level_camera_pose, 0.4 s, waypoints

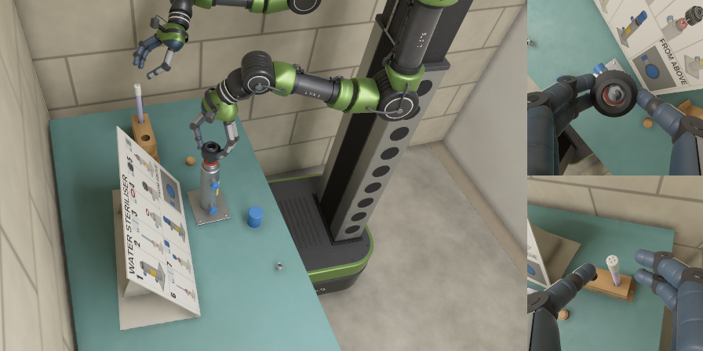R -222 910 1082, -59 63 -50, -64 0 77, 40, tips 0 -29 145, 12 28 146, -12 28 146. L -21 915 810, -12 93 -35, -92 2 38, 39, tips 0 28 145, 12 -28 146, -12 -28 146. Camera 1174, 9 78 62, 99 -12 0
R444727521441563450436500577040t500500500i500500500m500500500 L495729452488593465408502538039t500500500i500500500m500500500

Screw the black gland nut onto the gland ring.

R444727521441564451436500577040 L495737454488593466408502538024t500480494i500518495m500518495
